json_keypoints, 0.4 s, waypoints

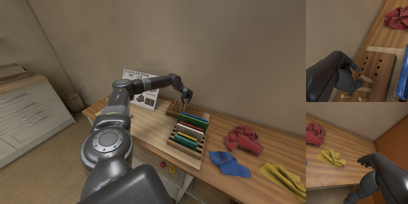R 503 -189 312, 0 0 -100, 100 0 0, 96, tips 15 -12 123, 21 106 124, 4 106 125, -13 107 122, -28 104 102. L 554 480 163, 6 -2 -100, -98 18 -6, 9, tips 15 -30 124, 15 -64 126, 7 -43 73, -10 -40 65, -22 -39 59. Base. Head 60 36. Camera 46 77 612, 40 70 -59, 86 -51 -2
{"right": {"points": [503.4, -189.0, 432.3, 445.0, -189.1, 312.5, 561.0, -189.1, 312.1], "thumb": [14.9, -12.0, 123.1], "index": [21.1, 105.6, 124.2], "middle": [3.9, 106.3, 125.3], "ring": [-12.5, 106.7, 121.6], "little": [-28.1, 104.4, 102.2]}, "left": {"points": [546.4, 481.9, 282.6, 539.6, 482.4, 161.9, 568.4, 477.2, 163.8], "thumb": [15.3, -29.5, 124.2], "index": [15.0, -64.4, 125.8], "middle": [6.6, -43.3, 73.0], "ring": [-10.1, -40.0, 65.5], "little": [-21.7, -39.0, 58.9]}, "base": [0.0, 0.0, 0.000], "head": [1.041, 0.625]}

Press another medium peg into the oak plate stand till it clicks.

{"right": {"points": [503.2, -189.1, 432.2, 445.0, -189.2, 312.3, 561.0, -189.2, 312.0]}, "left": {"points": [569.9, 475.0, 287.1, 555.8, 477.4, 167.1, 584.7, 472.2, 167.2], "thumb": [15.7, -29.9, 124.2], "index": [14.8, -64.9, 125.8], "middle": [6.6, -43.5, 73.6], "ring": [-10.1, -39.9, 66.2], "little": [-21.6, -38.7, 59.3]}, "base": [-0.1, 0.2, 0.000]}
